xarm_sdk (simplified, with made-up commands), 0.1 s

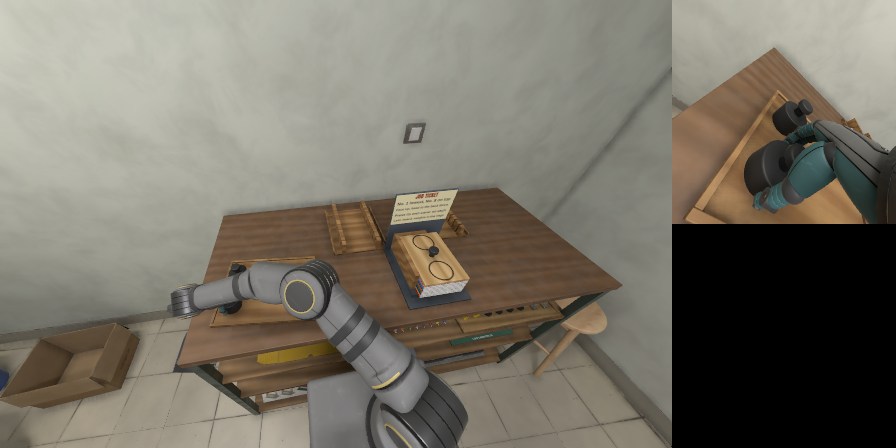R 439 414 37, 0 0 -100, 96 -26 0, 64, tips 13 0 105, 17 78 106, 3 76 106. Base. Camera 22 146 695, 73 -13 -67, -17 -99 0
arm.set_servo_cartesian([439.3, 414.0, 36.6, -179.8, 0.1, 74.7])
arm.set_gripper_position(674)
arm.move_thumb(12.8, 0.5, 104.7)
arm.move_index(17.3, 77.8, 105.6)
arm.move_middle(3.1, 76.2, 105.6)
base.move(0.0, 0.0, 0.0)

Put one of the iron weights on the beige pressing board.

arm.set_gripper_position(596)
arm.move_thumb(12.8, 4.5, 104.7)
arm.move_index(17.3, 74.6, 105.6)
arm.move_middle(3.1, 71.2, 105.6)
base.move(0.1, -0.1, 0.0)
